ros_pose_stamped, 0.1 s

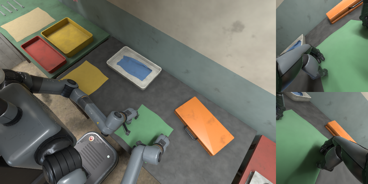R 413 -401 17, 0 0 -100, 100 1 0, 31, tips 17 22 124, 26 71 124, 6 70 125, -13 40 67. L 413 -185 17, 1 -1 -100, -100 -1 -1, 30, tips 16 -23 124, 26 -70 125, 6 -70 125, -13 -40 67. Base. Camera 194 -430 977, 36 32 -88, 67 -74 0
right_pose: {position: {x: 0.4126, y: -0.4007, z: 0.0168}, orientation: {x: 0.704, y: 0.710, z: -0.002, w: 0.001}}
right_gripper: {position: 0.0314}
right_thumb: {thumb_x: 0.0168, thumb_y: 0.0224, thumb_z: 0.1238}
right_index: {index_x: 0.0257, index_y: 0.0705, index_z: 0.1243}
right_middle: {middle_x: 0.0056, middle_y: 0.0700, middle_z: 0.1246}
right_ring: {ring_x: -0.0131, ring_y: 0.0404, ring_z: 0.0671}
left_pose: {position: {x: 0.4134, y: -0.1851, z: 0.0167}, orientation: {x: 0.711, y: -0.703, z: 0.005, w: 0.000}}
left_gripper: {position: 0.0305}
left_thumb: {thumb_x: 0.0164, thumb_y: -0.0234, thumb_z: 0.1237}
left_index: {index_x: 0.0257, index_y: -0.0705, index_z: 0.1248}
left_middle: {middle_x: 0.0056, middle_y: -0.0703, middle_z: 0.1246}
left_ring: {ring_x: -0.0131, ring_y: -0.0400, ring_z: 0.0667}
base: {forward: 0.0000, left: 0.0000, turn_left: 0.000}

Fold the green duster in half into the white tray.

right_pose: {position: {x: 0.4118, y: -0.4006, z: 0.0136}, orientation: {x: 0.704, y: 0.710, z: -0.002, w: -0.002}}
right_gripper: {position: 0.0279}
right_thumb: {thumb_x: 0.0167, thumb_y: 0.0267, thumb_z: 0.1237}
right_index: {index_x: 0.0257, index_y: 0.0686, index_z: 0.1243}
right_middle: {middle_x: 0.0056, middle_y: 0.0684, middle_z: 0.1244}
right_ring: {ring_x: -0.0131, ring_y: 0.0400, ring_z: 0.0670}
left_pose: {position: {x: 0.4132, y: -0.1852, z: 0.0135}, orientation: {x: 0.711, y: -0.703, z: 0.002, w: 0.002}}
left_gripper: {position: 0.0280}
left_thumb: {thumb_x: 0.0174, thumb_y: -0.0264, thumb_z: 0.1236}
left_index: {index_x: 0.0257, index_y: -0.0676, index_z: 0.1248}
left_middle: {middle_x: 0.0056, middle_y: -0.0673, middle_z: 0.1245}
left_ring: {ring_x: -0.0131, ring_y: -0.0407, ring_z: 0.0663}
